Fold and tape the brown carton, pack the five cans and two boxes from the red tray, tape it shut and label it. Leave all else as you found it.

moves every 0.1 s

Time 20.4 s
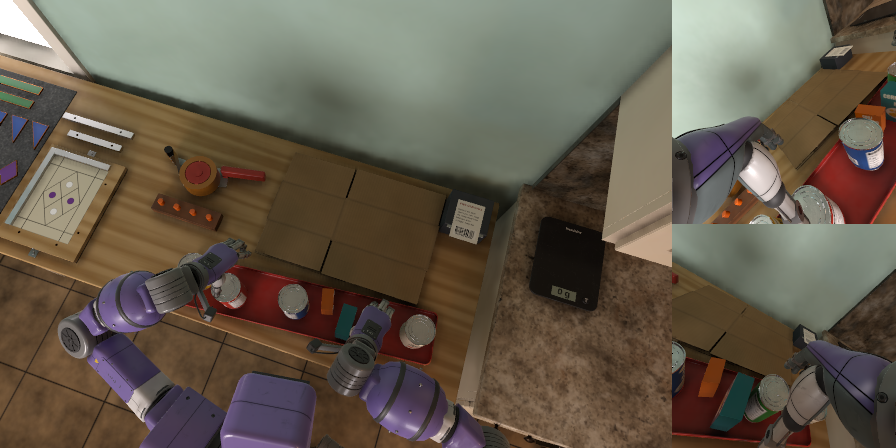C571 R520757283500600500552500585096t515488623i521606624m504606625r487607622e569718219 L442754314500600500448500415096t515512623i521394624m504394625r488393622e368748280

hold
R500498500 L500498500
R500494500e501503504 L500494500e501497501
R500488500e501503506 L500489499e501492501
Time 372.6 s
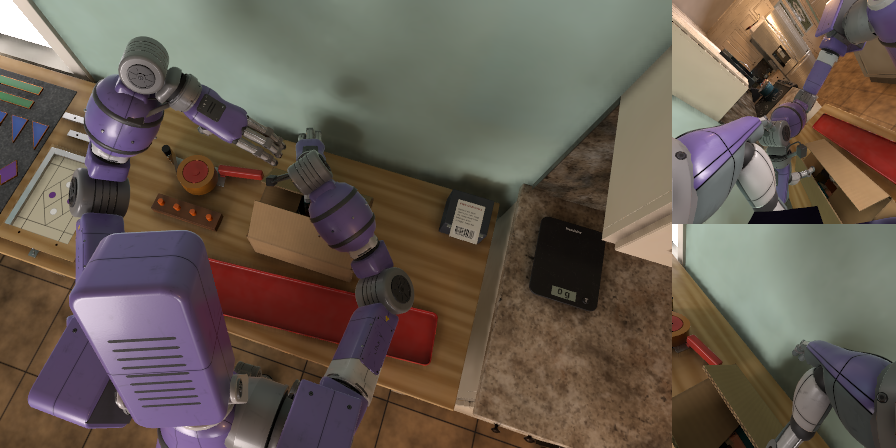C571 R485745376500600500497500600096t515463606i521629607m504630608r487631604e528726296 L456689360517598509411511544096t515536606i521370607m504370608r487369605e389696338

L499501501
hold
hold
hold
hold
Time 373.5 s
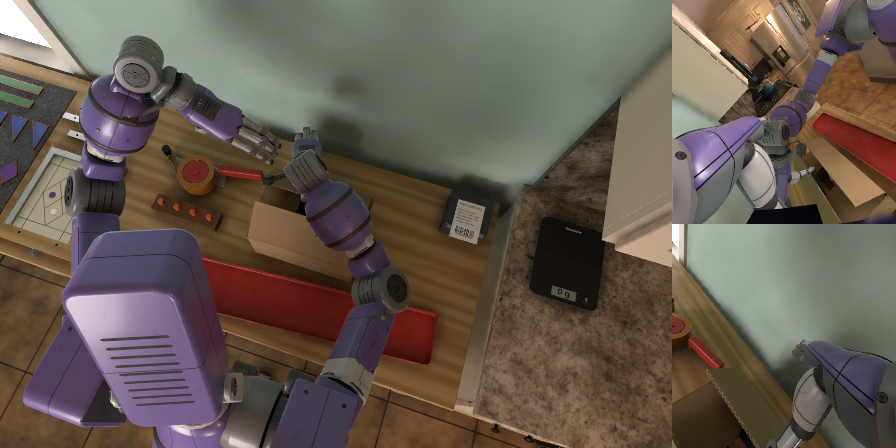C571 R483745377499600500497500600096t515463606i521629607m504630608r487631604e526726297 L454689361517598509411511544096t515536606i521370607m504370608r487369605e387696339

B499518500
B499522499
B499525499
B498527500
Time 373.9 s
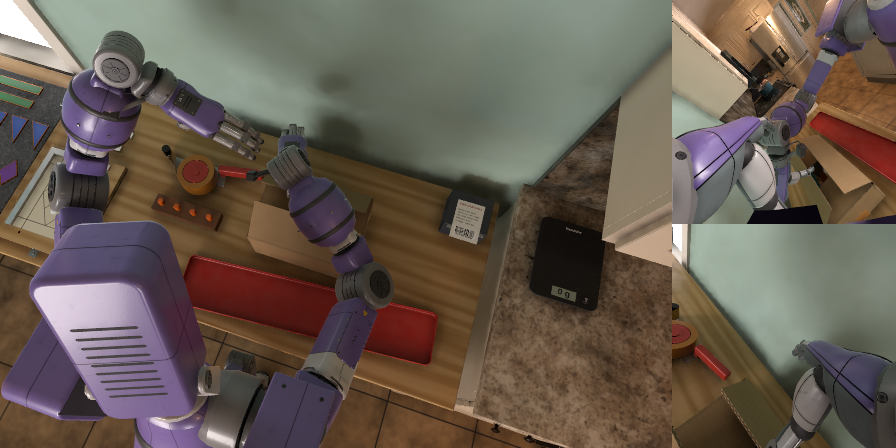C571 R474745379499600500497500600096t515463606i521629607m504630608r487631604e517726299 L445689364517598509411511545096t515536606i521370607m504370608r487369605e378696341

B498530500
B498533500
B498534499
B497536499
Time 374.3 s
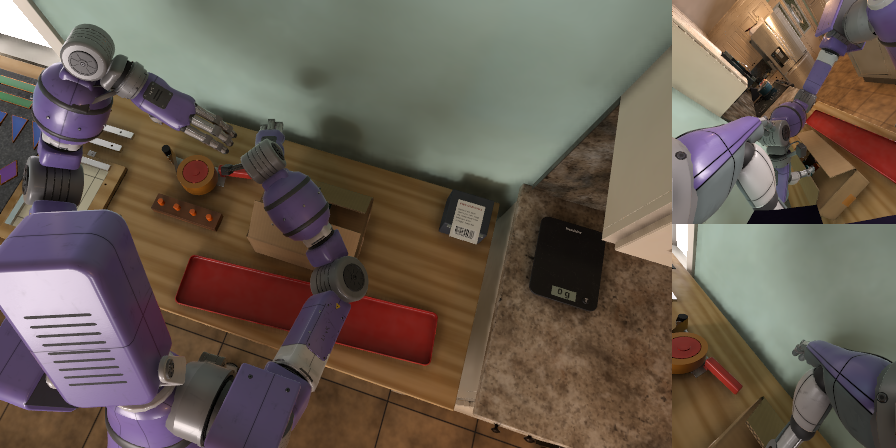C571 R462745382499600500497500600096t515463606i521629607m504630608r487631604e505726302 L433689367517598509411511545096t515536606i521370607m504370608r487369605e366696345

B497538499
B497539500
B498541500
B498540500
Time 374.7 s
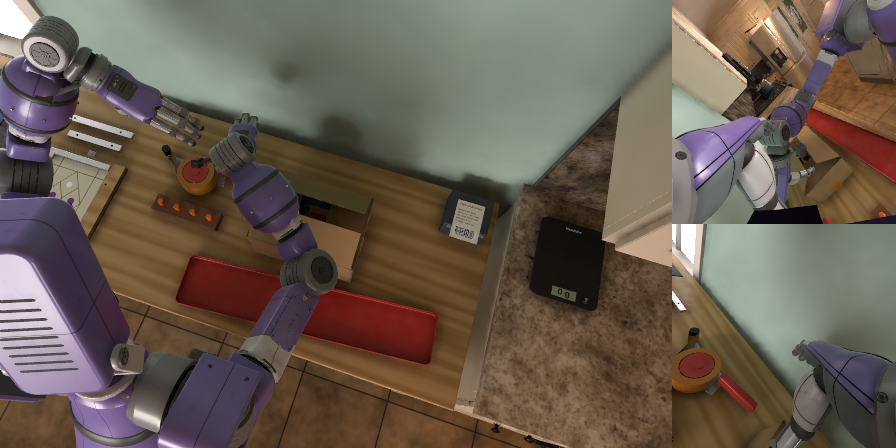C571 R444745387500600500497500600096t515463606i521629607m504630608r487631604e489726306 L415689371517598509411511545096t515536606i521370607m504370608r487369605e350696349

B497540499
B497539499
B497538499
B498537500
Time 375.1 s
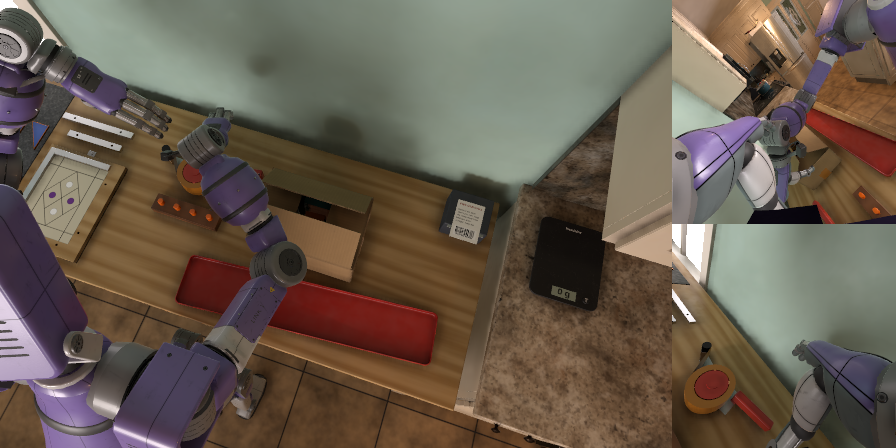C571 R429745391500600500497500600096t515463606i521629607m504630608r487631604e473726310 L399689375517598509411511545096t515536606i521370607m504370608r487369605e334696353

B498536500
B498534500
B498532499
B498530499
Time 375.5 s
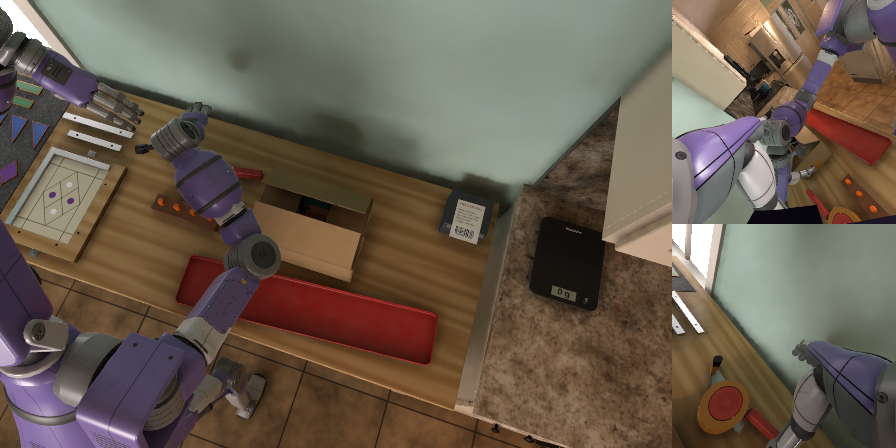C571 R415745395500600500497500600096t515463606i521629607m504630608r487631604e459726314 L386689379517598509411511545096t515536606i521370607m504370608r487369605e320696357

B498527499
B498523500
B499520500
B499516500
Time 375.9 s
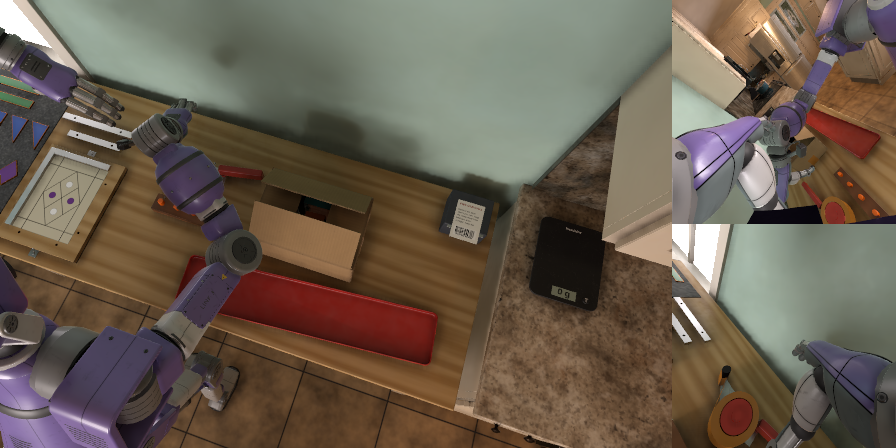C571 R406745397500600500497500600096t515463606i521629607m504630608r487631604e449726317 L377689382517598509412511545096t515536606i521370607m504370608r487369605e310696360

B499513500
B499509500
B500505500
hold
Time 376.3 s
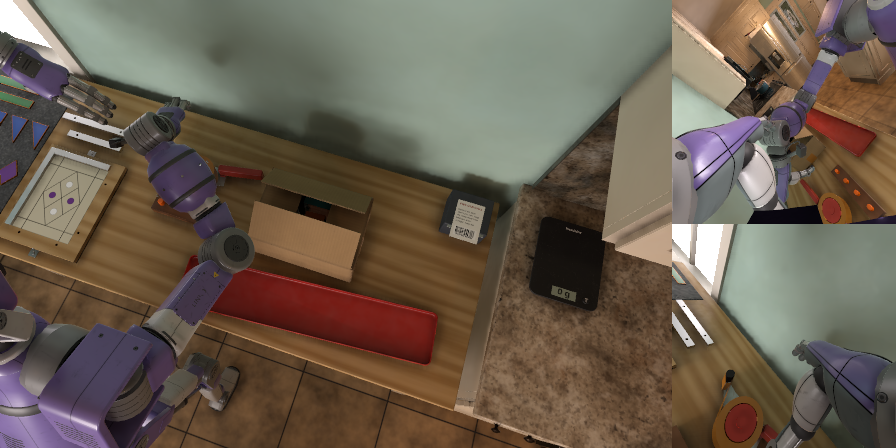C571 R403745398500600500497500600096t515463606i521629607m504630608r487631604e445726318 L373689383517598509412512545096t515536606i521370607m504370608r487369605e306696361

hold
hold
hold
hold
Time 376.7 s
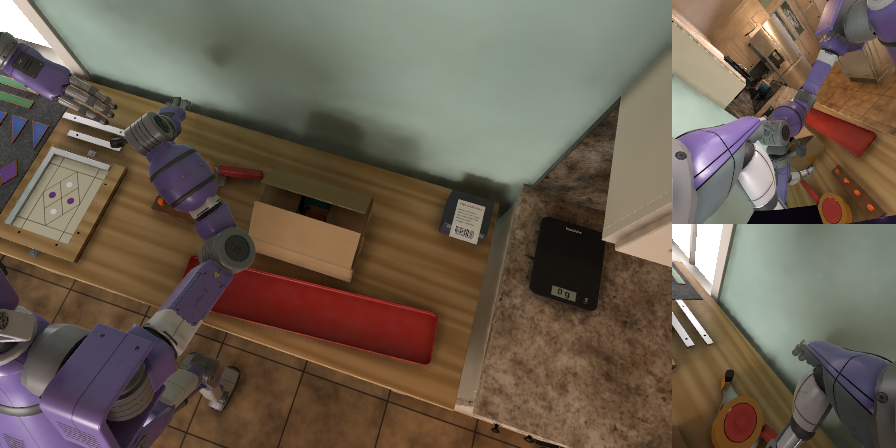C571 R403745398500600500497500600096t515463606i521629607m504630608r487631604e445726318 L374689383517598509411511545096t515536606i521370607m504370608r487369605e306696361

hold
hold
R499519500t500504504i500496504m500496504r500496504 Lt500496504i500505504m500504504r500505504
R498538500t500510508i500490508m500490508r500490509 Lt500490509i500511509m500510509r500511509
R498549500t500512509i500488509m500488509r500489509 Lt500488509i500512510m500512510r500512510
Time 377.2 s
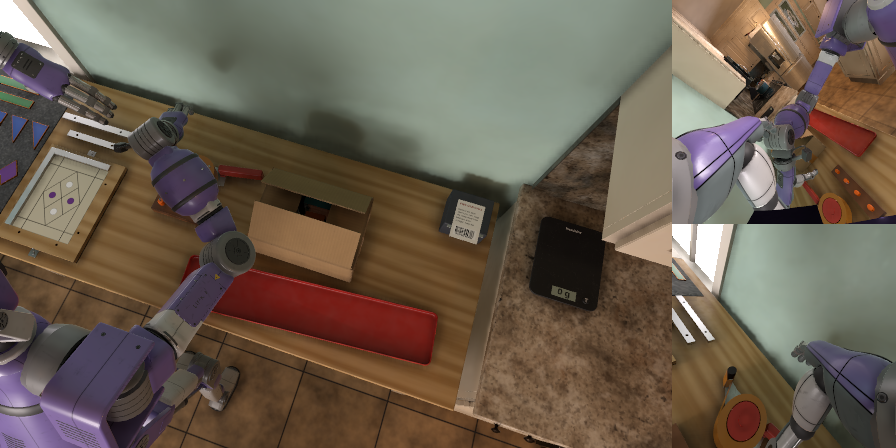C571 R403752398500600500497500600096t515467610i521625611m504626612r487627608e445730316 L374689383517598508412511545096t515533610i521375611m504374612r487374609e306696361

R499547500t500509507i500495504m500495504r500495504 Lt500490507i500512509m500513509r500512509
R499548499i500496503m500496503r500496503 Lt500493504i500513508m500513508r500513508
R498547499t500503502i500497502m500498501 Li500514507m500513506r500513506
R498545500t500494495i500499501r500498501 Lt500496502i500513505m500512504r500513504
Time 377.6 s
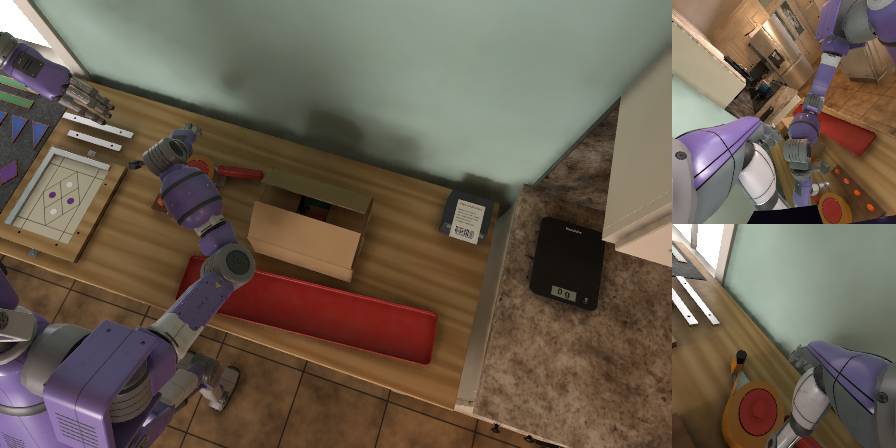C571 R402772398500600500497500600096t515477617i521617617m504618618r487619614e443739311 L374689383517598509411511545096t515521618i521391623m504391624r487391620e306696361

R498545500t500499499i500499501m500499501r500499501e494514492 Lt500496503i500511503m500512502r500511502
R498539500t500504502i500497502m500498501e495510494 Lt500493504i500508501m500510501r500511500
R499531500t501519508i500488505m500494502 Lt500492504i500510500m500512500r500512500
R499526499t501500500i500501500m500501500 Lt500488504i500511500m500511500r500510500
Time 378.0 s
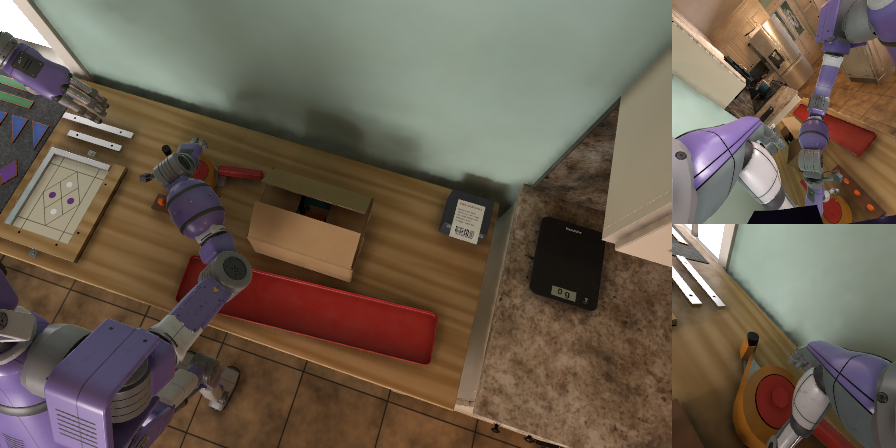C571 R401788398500600500497500600096t515481619i521613620m504615619r487618615e441744308 L374689383517598509411511545094t515515622i521405625m504405625r487406621e306696361

R500521500t500496498i500504498 Lt500487502i500505500m500505500
R500512500m500503499 Li500504500m500504500r500503500
Lt500490500m500502500
Lt500497501i500503500
